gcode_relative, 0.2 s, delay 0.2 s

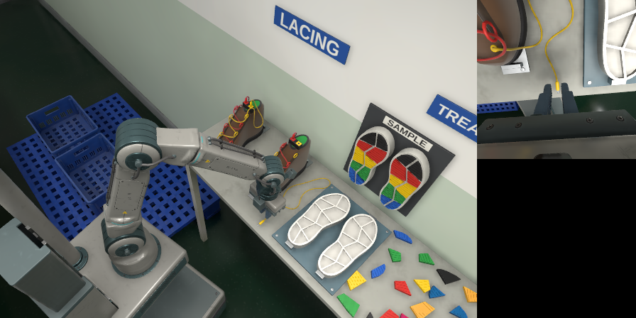R 384 -293 56, 0 0 -100, -22 -98 0, 16. Camera -97 -545 1034, 49 36 -79, 59 -80 0

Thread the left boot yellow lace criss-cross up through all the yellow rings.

G91 G1 X0.1 Y-0.8 Z-12.8 A0.0 B0.0 C0.5 S15.8
